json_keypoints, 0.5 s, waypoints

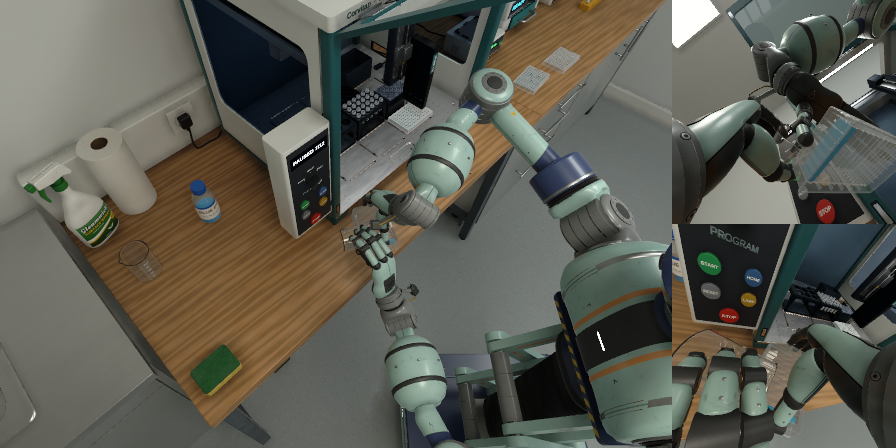R 474 -332 985, 13 4 -99, 25 -97 -1, 96, tips 15 -21 118, 21 114 119, 4 113 123, -13 114 117. L 514 -268 1028, 65 -74 16, 17 -6 -98, 47, tips 15 -16 124, 21 -79 126, 4 -77 125, -13 -73 121. Camera 558 215 1826, 1 -55 -84, -100 -1 -1
{"right": {"points": [457.9, -336.9, 1103.9, 458.9, -275.6, 985.5, 488.4, -387.8, 984.5], "thumb": [14.9, -20.7, 118.3], "index": [21.0, 113.7, 118.7], "middle": [4.3, 113.0, 122.6], "ring": [-12.6, 113.8, 117.1]}, "left": {"points": [435.3, -179.1, 1008.8, 519.5, -269.8, 994.6, 508.2, -265.9, 1060.5], "thumb": [15.1, -16.4, 124.3], "index": [21.0, -79.4, 125.6], "middle": [4.5, -77.2, 125.5], "ring": [-12.7, -73.3, 121.4]}}

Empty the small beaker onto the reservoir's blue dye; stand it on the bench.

{"right": {"points": [457.6, -336.0, 1104.6, 458.5, -274.7, 986.2, 488.0, -386.9, 985.2], "thumb": [13.2, -3.5, 123.4], "index": [21.0, 107.8, 120.8], "middle": [4.1, 102.0, 124.8], "ring": [-12.3, 110.8, 118.1]}, "left": {"points": [435.5, -178.4, 1007.2, 518.7, -268.7, 1003.3, 506.8, -266.6, 1054.3], "thumb": [16.0, -39.0, 119.4], "index": [20.2, -66.3, 123.3], "middle": [4.2, -69.7, 124.2], "ring": [-12.5, -71.8, 121.2]}}
